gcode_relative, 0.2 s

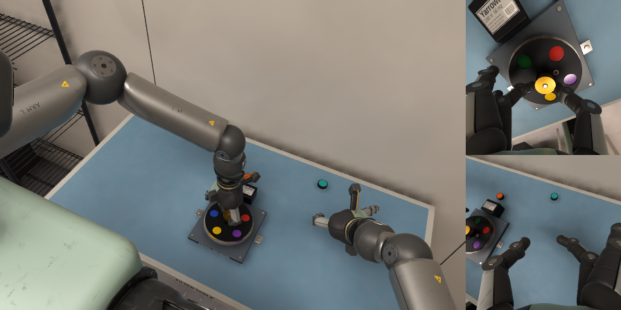R 565 -344 165, 60 31 -73, 46 -89 0, 44, tips 0 -32 145, 23 102 130, 0 30 147, -23 102 129. L 510 -77 65, 0 0 -100, -60 -80 0, 26, tips 0 25 144, 23 -78 145, 0 -18 145, -23 -79 145. Base. Camera 13 -297 929, 61 26 -75, 43 -90 4

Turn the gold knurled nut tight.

T1 G91 G1 X0.0 Y0.0 Z0.0 A0.0 B0.0 C0.0 S43.9
T2 G91 G1 X0.4 Y0.0 Z0.0 A0.0 B0.0 C-0.2 S10.9
T2 M100 (thumb) 0.0 3.0 1.3
T2 M100 (middle) 0.0 -7.4 5.0
